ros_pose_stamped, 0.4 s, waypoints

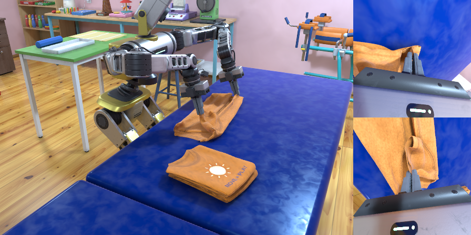R 369 -99 68, 28 2 -96, 96 6 28, 3. L 391 243 38, 35 2 -94, 93 13 35, 4. Base. Camera 924 -1173 615, -48 77 -43, 85 52 -1
right_pose: {position: {x: 0.3690, y: -0.0992, z: 0.0679}, orientation: {x: 0.678, y: 0.721, z: 0.103, w: 0.097}}
right_gripper: {position: 0.0030}
left_pose: {position: {x: 0.3907, y: 0.2427, z: 0.0380}, orientation: {x: 0.647, y: 0.741, z: 0.127, w: 0.127}}
left_gripper: {position: 0.0037}
base: {forward: 0.0000, left: 0.0000, turn_left: 0.000}

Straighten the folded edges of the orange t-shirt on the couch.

right_pose: {position: {x: 0.3629, y: -0.0997, z: 0.0419}, orientation: {x: 0.677, y: 0.718, z: 0.118, w: 0.107}}
right_gripper: {position: 0.0046}
left_pose: {position: {x: 0.3910, y: 0.2433, z: 0.0331}, orientation: {x: 0.645, y: 0.738, z: 0.141, w: 0.141}}
left_gripper: {position: 0.0051}
